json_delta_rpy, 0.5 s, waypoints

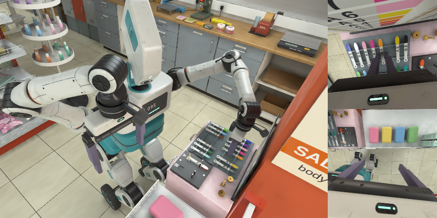R 336 -285 307, 0 0 -100, 0 -100 0, 128. L 484 206 25, 0 0 -100, 16 -99 0, 20. Base. Camera 645 -452 785, -51 54 -67, 69 72 6

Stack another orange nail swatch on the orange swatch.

{"left": {"position": {"x": -0.1, "y": 0.1, "z": -6.5}, "rotation": {"roll": 0.0, "pitch": -0.1, "yaw": 0.0}, "grip": 0.00}, "base": {"forward": -0.1, "left": 0.0, "turn_left": 0.0}}
